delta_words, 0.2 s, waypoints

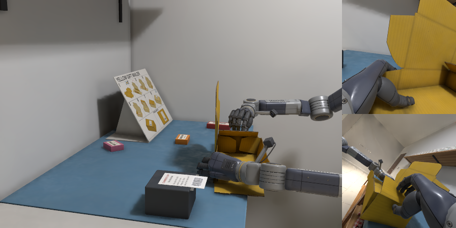R 268 351 1300, -29 68 -68, -25 -74 -63, 41, tips 12 20 124, 21 76 125, 4 75 125, -13 71 121, -28 74 109. L 146 406 1101, -15 50 85, 91 42 -8, 42, tips 26 2 124, 22 -57 127, 7 -53 116, -12 -85 122, -27 -87 109. Base. Camera 1253, 0 21 98, 100 -1 0

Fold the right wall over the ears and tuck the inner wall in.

R down 5 near 1 tipaway 0 close 16t503506500i500498500m500500500r500500500l500500500 L right 2 down 15 away 4 tipnear 1 tipleft 2 close 15t463498496i500502499m498508495r500500500l500500500 B500500500
